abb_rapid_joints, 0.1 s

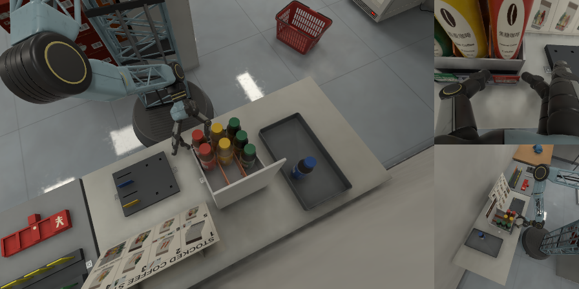R joints 11 100 21 121 -6 -90 58, 532 153 58, 81 13 -58, 17 -99 2, 65, tips 0 -46 176, 30 103 174, 0 42 178, -30 98 175. Torso joints 813. Base. Camera 913 184 902, -38 5 -93, 24 97 -4
MoveAbsJ [11.3,99.9,20.9,121.0,-6.1,-90.2,57.8], vmax, fine, tool0;
g_MoveTo 65.3;
Set_thumb [0.0,-46.3,175.8];
Set_index [30.3,102.7,173.6];
Set_middle [0.0,42.3,178.3];
Set_ring [-30.3,97.8,174.5];
Set_torso [813.5];
Set_base [0.0,0.0,0.0];

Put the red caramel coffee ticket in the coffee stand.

MoveAbsJ [11.3,99.9,21.0,121.1,-6.0,-90.3,57.7], vmax, fine, tool0;
g_MoveTo 67.6;
Set_thumb [0.0,-48.3,175.8];
Set_index [30.3,111.7,167.6];
Set_middle [0.0,42.4,178.3];
Set_ring [-30.3,105.8,170.5];
